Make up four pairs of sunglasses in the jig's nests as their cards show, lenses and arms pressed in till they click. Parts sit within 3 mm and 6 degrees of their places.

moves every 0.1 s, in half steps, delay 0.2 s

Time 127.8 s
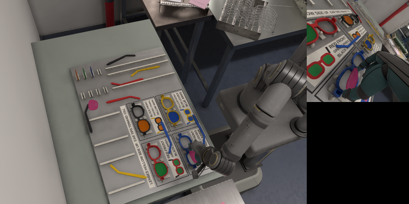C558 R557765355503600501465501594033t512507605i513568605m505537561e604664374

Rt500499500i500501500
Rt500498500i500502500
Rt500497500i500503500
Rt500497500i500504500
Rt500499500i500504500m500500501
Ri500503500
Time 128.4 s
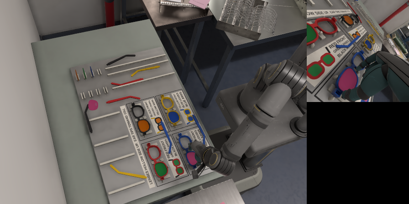C558 R557765355503600501465501594036t512505605i512570605m505537561e604664374

R498496502
R498486502
R498476502
R500466500
R500470500
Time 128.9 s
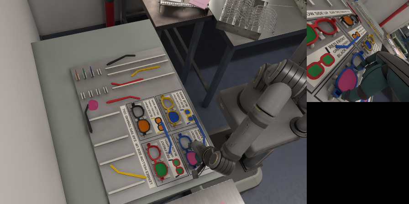C558 R557764355503600501465501594038t512504605i512574605m505536562e604664375

R500480500
R498492502
hold
hold
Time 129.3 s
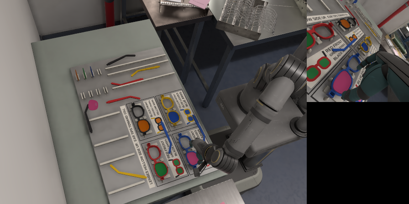C558 R557759355503600501465501594038t512504605i512574605m505536562e605662377

hold
Ri500501500
Rt500497500i500505500
Rt500491500i500510500
Rt500487499i500513499
Rt500489498i500510498
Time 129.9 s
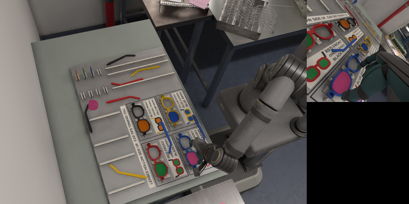C558 R557759355503600501465501594045t512501605i512580606m505536562e605661377

hold
hold
hold
hold
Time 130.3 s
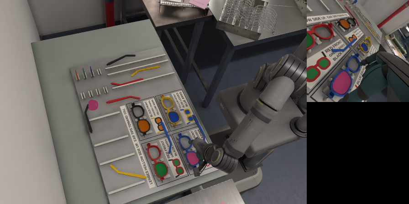C558 R557759355503600501465501594060t512490603i512589604m505536562e605661377

Ri501500500
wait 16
R465500507493504505500t500507502i499493502
R429498513488510512500t500511502i499490502
R398490520483514519500i500491501
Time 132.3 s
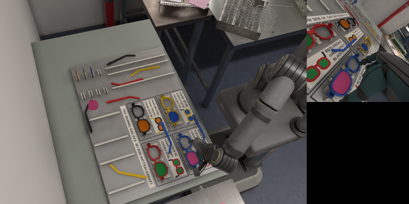C558 R557759355503600500465501594060t512490603i513589604m505536562e605661377

R387482526481514523500i500495500
R382472532482514525500t500504500i500496500
R382464538482514525500t500503500i500496500
R385460544484512525500t500501500
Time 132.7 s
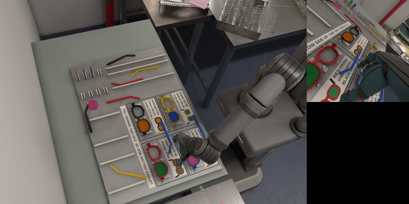C558 R538757358491599490472507596044t512500605i513578605m505536562e601662378

R388460550486510524500t500507500i500492500m500500499
R391464557486510524500t500499500i500499500m500500501
R392468561488510526500t500506500i500494500m500500499
R395474567488508526500t500498500i500504500m500500501
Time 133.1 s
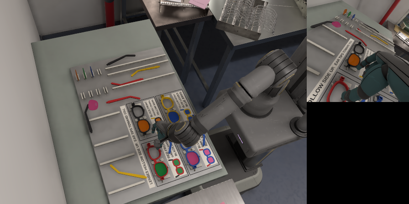C558 R517750366475595482478513597037t512505605i513572605m505537562e596662382

R398480572490506528500
R401484580490506528500
R404488586492506528500e460514528
R408488589492504526500
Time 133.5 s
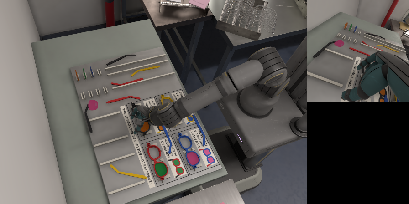C558 R497746378459588477481517597039t512504605i513574606m505536562e591664385

R413490594494502525500
R418492598496502525500
R423494603496502525500
R427502606498500525500
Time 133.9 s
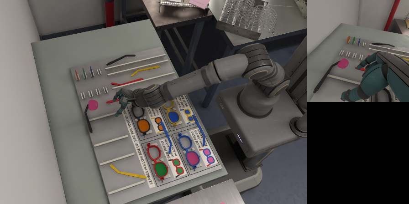C558 R480743395445579474480518596040t512503605i513575606m505536563e583667390

R434508611498498525500
R440520612500496524500
R449530613499494522500
R457542614501492520500
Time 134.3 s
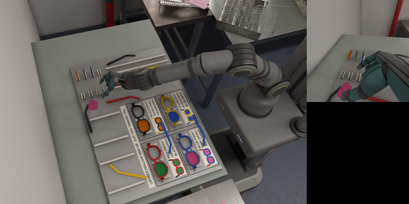C558 R465744417433569472477516596040t512503605i513575606m505536563e574673397

R463550615501492518500
R473552613500490516500e453570525
R480548608500490514500e459568535
R488536591502490512500e470554539
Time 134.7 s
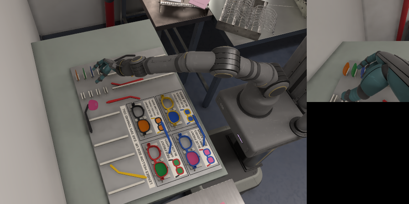C558 R459751435427562470471513595040t512503605i513575606m505536563e567681400

R492524568502492510500
R498512539
hold
hold
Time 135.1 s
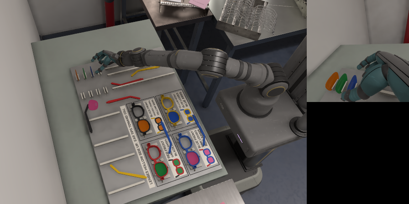C558 R456757450425557466465510593040t512503605i513575606m505536563e561691407

hold
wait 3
R502498498
hold
hold
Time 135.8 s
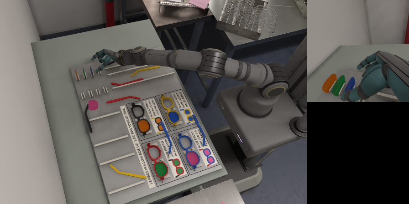C558 R456757451425556465464510593040t512503605i513575606m505536563e561692408

R500500500
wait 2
R490520498500498498500
R483538493497498496500
R481544493497498496500
R483534493
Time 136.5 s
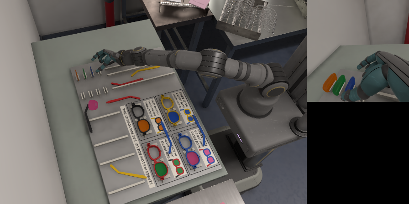C558 R456759451426557465464510593040t512503605i513575606m505536563e560695409

R487524496500500498500
R491518497
R496510499
hold
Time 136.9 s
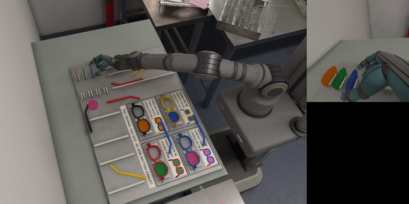C558 R453765450427557464464511592040t512503605i513575606m505536563e559699410

hold
hold
Rt500503500i500496500
hold
Ri500496500
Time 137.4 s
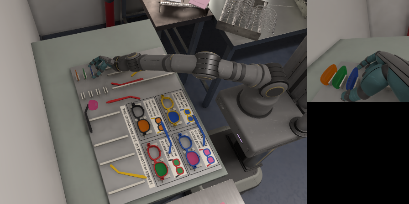C558 R452766449427558464464512592040t512503605i513575606m505536563e558700411

Rt500502500i500496500
Rt500502500
Rt500502500
Rt500503500
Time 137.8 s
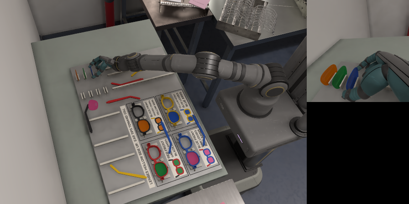C558 R452766449427558464464512592034t512506605i513570606m505536563e558700411

hold
Rt500499500i500499500m500500499
Ri500498500
R500492500t500499500
R502478500m500500499
R513460494503500495500
R532446487504498489500
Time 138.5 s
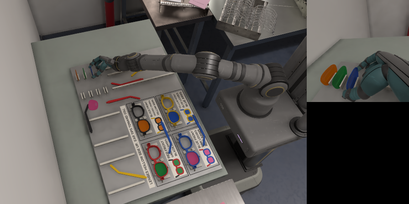C558 R452766449427558464464512592033t512507605i513568606m505537562e558700411

R557440473509498482500
R583446463512498474500
R602456454517498469500
R610464451519498465500
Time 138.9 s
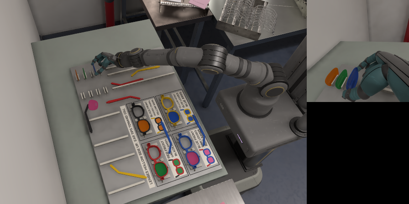C558 R459756447431564466464511593033t512506605i513568606m505537561e565683409

R611474448519496465500e578410510
R614482450519496463500e576424510
R614492450519498463500
R614500450519498463500
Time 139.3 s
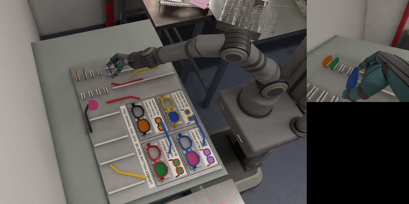C558 R476751439444578473465508593033t512506605i513568606m505537561e575669409

R614508450519498463500
R612516450517498463500
R610524453517498463500
R608532453517498463500
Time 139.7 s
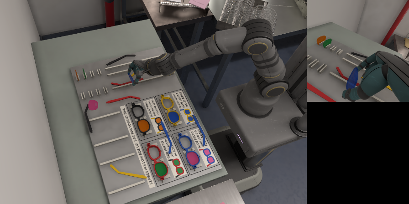C558 R500751429466593483465504594033t512506605i513568606m505537561e590658408

R608536453519498463500
R604540454519498465500
R593534459516500469500
R574526468512500476500
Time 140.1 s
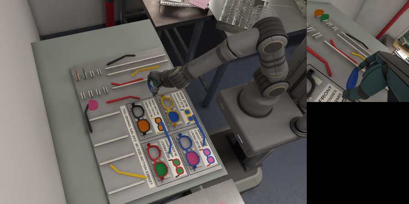C558 R521757421487599494464501593033t512506605i513568606m505537561e595656405

R549516478507500483500
hold
Rt500501500
hold
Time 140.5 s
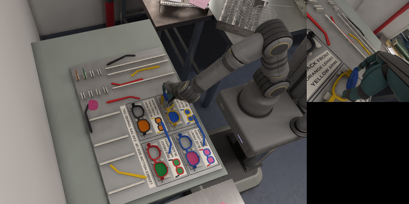C558 R534761416501600501464499593033t512506605i513568606m505537561e596655404

hold
hold
R498508500499502496500
R496516501499506492500
R496520501
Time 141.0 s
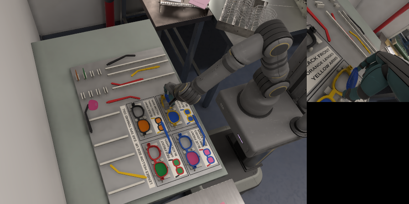C558 R534761415502600501464500593033t512507605i513568606m505537561e596656404

R496518501499502496500
R500514502
R502510502
hold
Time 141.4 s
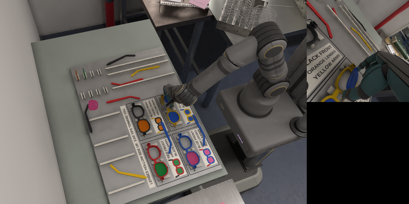C558 R534765415506600500467501594033t512507605i513568606m505537561e592657403

hold
hold
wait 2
Rt500499500i500501500
Rt500498500i500502500
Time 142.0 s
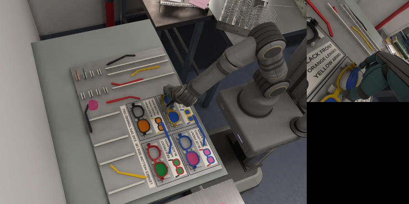C558 R534766416506600500466501594033t512507605i513568606m505537561e592658403

Rt500497500i500503500
Ri500505500
Rt500499500m500500501
R500492502
R500482502
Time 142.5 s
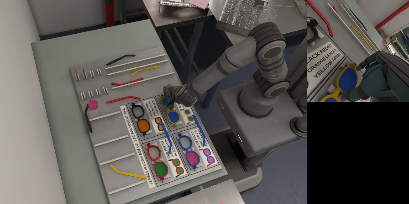C558 R534766416506600500466501594038t512504605i513572606m505537561e592658403

R500470502
R498466500
R498474500
hold
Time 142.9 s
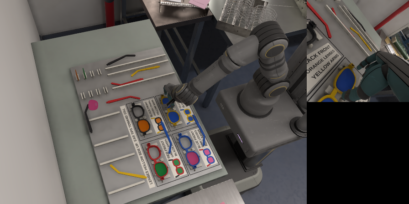C558 R534763416505600500466501594039t512504605i513574606m505537562e594657403

hold
hold
Ri500501500
Rt500499500i500503500
Rt500494500i500508500
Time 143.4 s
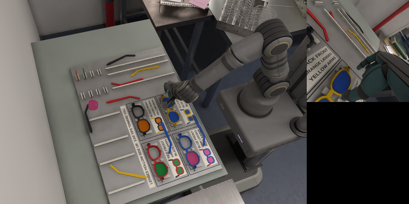C558 R534760416505600500466501594039t512504605i513574606m505537562e596655404

Rt500489499i500512499
Rt500488498i500511498
Rt501491498
hold
Ri500502500
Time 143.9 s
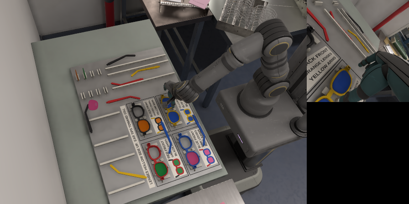C558 R534760416506600500466501594056t512493604i512587604m505537562e596655404

Rt500499500
hold
hold
hold
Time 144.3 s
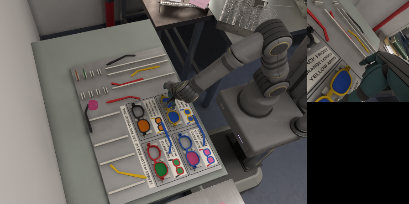C558 R534760416506600500466501594061t513489603i512589604m505537562e596655404

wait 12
R470498513495502509500t500508501i500496501
R439498526491502520500t500510501i500491501
R411498538486502528500t500509501i500489501
R400496544485500533500t500507500i500494499
